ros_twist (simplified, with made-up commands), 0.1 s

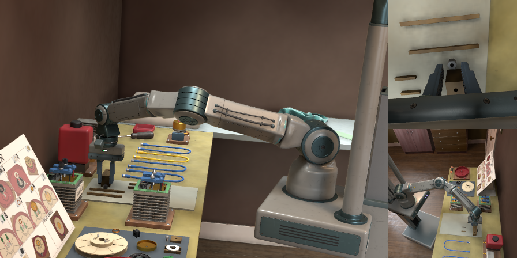R 727 33 858, -1 0 -100, 96 27 -1, 28. Base. Camera -163 1778 1533, 31 -92 -24, -94 -34 8

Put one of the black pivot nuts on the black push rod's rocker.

twist: {linear: {x: -0.003, y: 0.007, z: -0.021}, angular: {x: 0.00, y: 0.00, z: 0.00}}
gripper: {position: 0.028}
cmd_vel: {linear: {x: 0.000, y: 0.000}, angular: {z: 0.00}}
